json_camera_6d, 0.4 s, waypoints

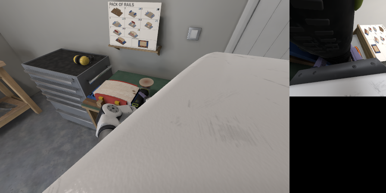R -33 2 872, -59 -54 59, 1 -74 -67, 61. Base. Head -52 42. Camera 666, 0 -74 -67
{"arm": {"position": [-0.033, 0.002, 0.872], "rotation": [-0.804, 0.396, -0.444, 0.006, -0.741, -0.671], "gripper": 0.061}, "base": [0.000, 0.000, 0.000], "head": [-0.907, 0.733]}

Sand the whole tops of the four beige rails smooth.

{"arm": {"position": [-0.033, 0.000, 0.870], "rotation": [-0.804, 0.401, -0.439, 0.003, -0.736, -0.677], "gripper": 0.051}, "base": [0.000, 0.000, 0.000], "head": [-0.906, 0.733]}
